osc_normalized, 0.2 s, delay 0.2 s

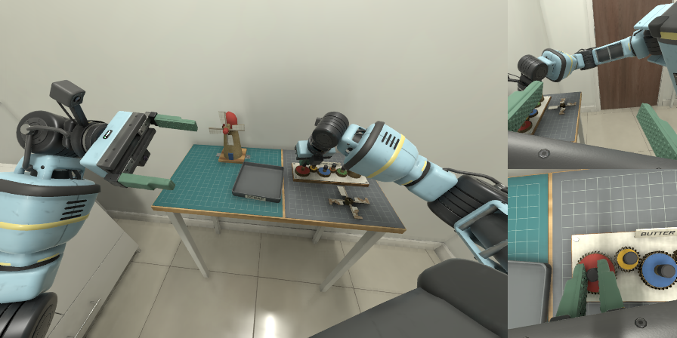R 626 -351 66, 46 -11 -88, -23 -97 0, 14. L 473 27 297, -40 -91 -7, -86 40 -31, 110. Head -17 41. Camera 212 -25 463, 72 -22 -66, -29 -96 0

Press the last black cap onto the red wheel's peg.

[0.000, -0.003, -0.048, 0.000, 0.000, 0.000, 1.00, 0.000, 0.000, 0.000, 0.000, 0.000, 0.000, -1.00, 0.000, 0.000]
